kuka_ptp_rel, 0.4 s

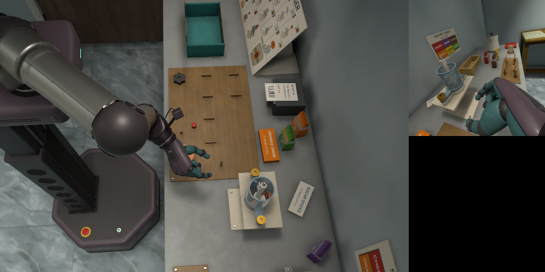R joints 44 84 26 117 14 -83 39, 484 -159 171, 76 3 -65, 5 -100 1, 27, tips 15 18 124, 15 76 125, 6 44 74, -10 40 66, -21 40 59. Torso joints 944. Base. Camera 437 -541 1163, 4 43 -90, 100 -6 1

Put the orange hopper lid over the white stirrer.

PTP_REL {A1 -4.15, A2 12.46, A3 -7.93, A4 -0.41, A5 -10.40, A6 -9.64, A7 4.18}
GRIP(26.8)
